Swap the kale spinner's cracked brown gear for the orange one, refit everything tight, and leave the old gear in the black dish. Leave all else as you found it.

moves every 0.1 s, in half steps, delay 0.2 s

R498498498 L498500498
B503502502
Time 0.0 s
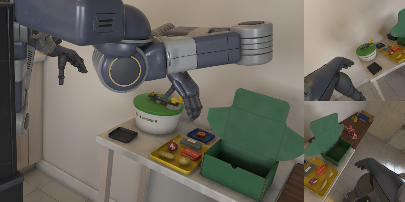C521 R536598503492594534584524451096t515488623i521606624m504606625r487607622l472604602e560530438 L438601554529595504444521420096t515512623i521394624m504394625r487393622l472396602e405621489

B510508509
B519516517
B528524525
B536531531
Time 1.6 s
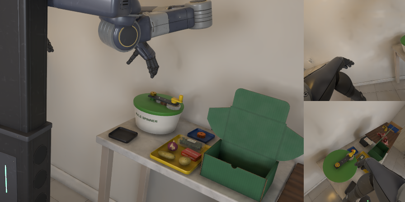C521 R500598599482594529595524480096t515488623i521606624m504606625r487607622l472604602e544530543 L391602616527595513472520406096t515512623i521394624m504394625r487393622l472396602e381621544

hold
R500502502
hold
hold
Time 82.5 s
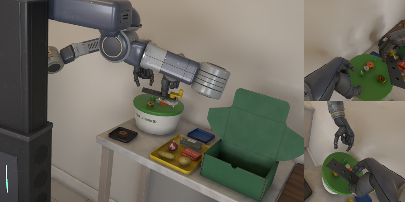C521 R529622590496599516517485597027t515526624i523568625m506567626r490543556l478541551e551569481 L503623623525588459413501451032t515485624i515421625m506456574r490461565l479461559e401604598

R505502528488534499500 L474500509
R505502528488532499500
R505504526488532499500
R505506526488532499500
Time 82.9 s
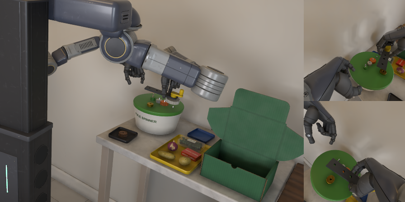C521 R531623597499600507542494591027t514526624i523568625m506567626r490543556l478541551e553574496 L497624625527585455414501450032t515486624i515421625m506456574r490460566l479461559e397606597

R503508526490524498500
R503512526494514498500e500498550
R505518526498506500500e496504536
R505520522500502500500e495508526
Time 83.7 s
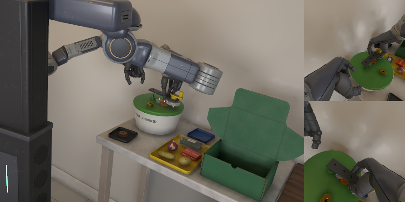C521 R534629606500600500559500581027t514526624i523568625m506567626r490543556l478541551e553576512 L497624625527585455414500450032t515486624i515421625m506456574r490460566l479461559e397606597

hold
hold
hold
R498500498498498496500
R500502498496496492500
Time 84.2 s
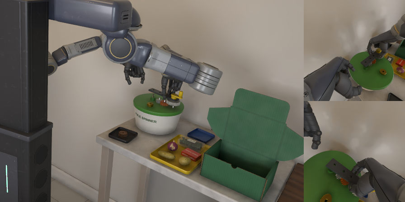C521 R534629606500600500558500581027t515525624i523568625m506567625r490543556l478541551e553576512 L497624625527585455414500450032t515486624i515421625m506456574r490460566l479461559e397606597

R500506498
R498508500
R498510500
R496508498
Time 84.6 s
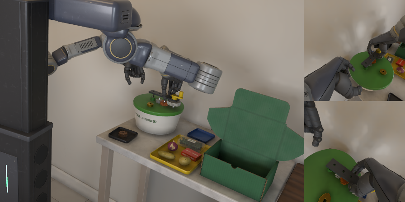C521 R535631606503600499557499582027t515525624i523568625m506567625r490543556l478541551e553576513 L497624625527585455414500450032t515486624i515421625m506456574r490460566l479461559e397606597

R496508498
R498508498
R498510498
R498510498
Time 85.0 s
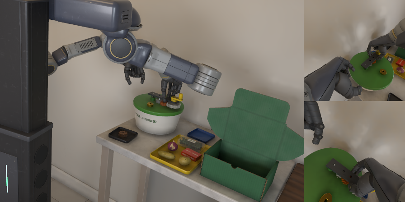C521 R535633606503600499557499582027t515525624i523568625m506567625r490543556l478541551e552577513 L497624625527585455414500450032t515486624i515421625m506456574r490460566l479461559e397606597

R498510500
R498508500
hold
R496500498
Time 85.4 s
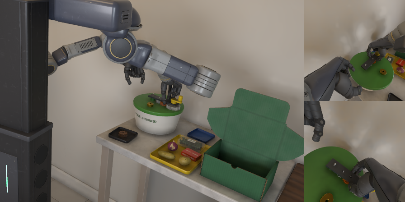C521 R535636606503600499557499582027t515525624i523568625m506567625r490543556l478541551e552579513 L497624625527585455414500450032t515486624i515421625m506456574r490460566l479461559e397606597

hold
hold
Rt500508498i500497499m500495498 L496502498504506496500t500505500i500495500
R496496498t500499500i500499500m500499500 L496506498508510490500
Rt500498500i500502500m500501500 L496510496513514485500i500496500
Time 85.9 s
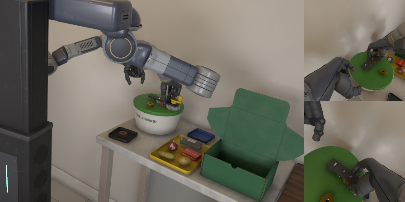C521 R535636606503600499557499582028t515525624i523568625m506567625r490543556l478541551e552579513 L497624625527586456413502451033t515487624i515420625m506456574r490460566l479461559e397606597

R498492498t500498500i500503500m500503500 L496510496519520481500e486514489
R496472498t500497500i500504500m500504500e506480506 L498512494521522479500e486514489
R494454498500498498500t500501500i500501500m500500499 L498514494519520477500
R486458495500488500500t500498500i500503500m500504500r500499502l500499501 L496514494519520477500
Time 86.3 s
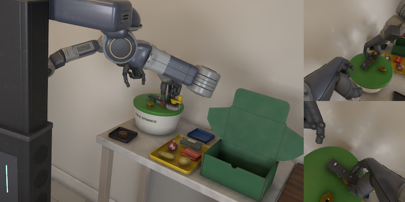C521 R535633606503600499557499582034t515522624i523571625m506571625r490543556l478541551e552577513 L497627625533587463408519465039t515490624i515416625m506456574r490460566l479461559e394609594

R482472491500476502500t500498500r500498506l500498505 L496514496519522479500
R482482491500468500500r500500505 L498514496519522479500
R484488491500466500500r500499502 L498514494519522479500
R480494491500464502500t500499501r500500502l501500502e505482478 L496514494519522479500
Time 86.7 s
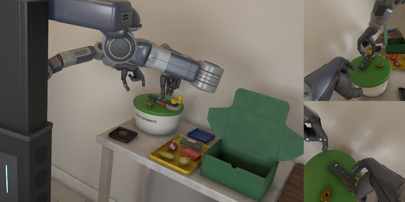C521 R532627605504600499543499590039t515521624i523574625m507574625r490541561l478539555e554573510 L497630624542585469409538484039t515490624i515416625m506456574r490460566l479461559e394612591

R478498489500464502500e505482478 L496514496521520479500
R478498489500464502500r500500502l500500502e503486482 L498514496521520479500
R478500489500464502500r500500502l500500502e503488484 L498514494519522479500
R478500489500464500500r500500502e503486488 L496514496519522479500
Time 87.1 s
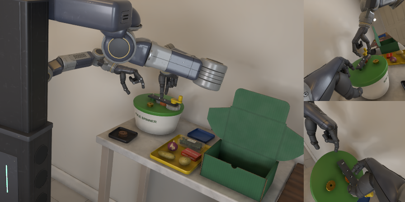C521 R527626603503600500517500599040t515519625i523574625m507574625r490541563l479539558e555570505 L498634624551582474416553505039t515490624i515416625m506456574r490460566l479461559e395614589

R476500489500464500500r500500502e502486492 L496512496519520479500
R476498491500464502500 L498510496515516483500
R478498489500464502500r500499501 L498508498511512488500
R478498489500464502500 L498502498506506494500
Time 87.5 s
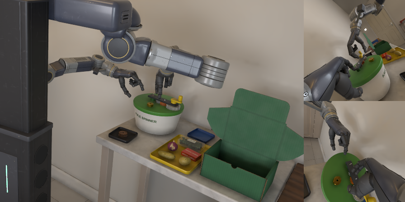C521 R523626601502600500489500599040t515519625i523574625m507574625r490541565l478539559e555567503 L498636623559577476427564524039t515490624i515416625m506456574r490460566l479461559e397613589

R476500489500464502500 L496500498502502498500
R476500489500464502500 L496498498
R478500489500466500500
R482498493500472500500e500504510
